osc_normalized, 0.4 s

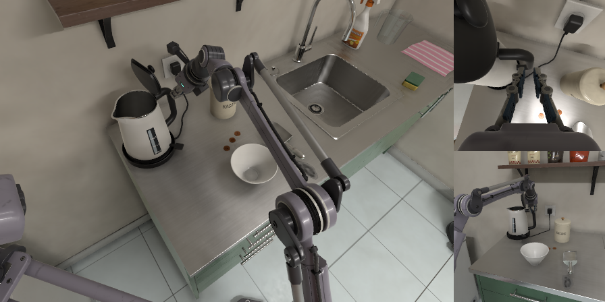R 565 435 1119, 33 50 -80, 85 -52 2, 17. Camera -10 217 1643, 59 5 -81, 16 -98 6

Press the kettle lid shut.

[-0.212, 0.135, 0.337, 0.173, -0.070, 0.019, 1.00]
